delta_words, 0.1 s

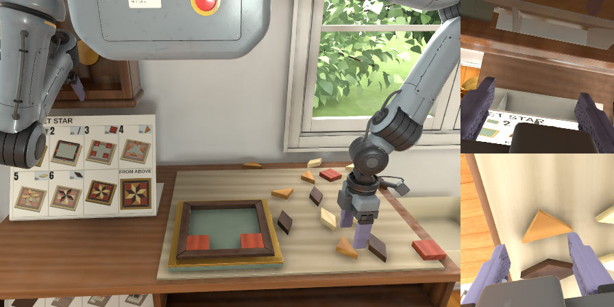R 297 523 666, 0 100 0, -9 0 100, 69. L -496 272 990, -2 83 56, 100 0 5, 94. Base. Camera 595, 0 42 91, 100 0 0

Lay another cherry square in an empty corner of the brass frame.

R right 64 L right 0 B500500500
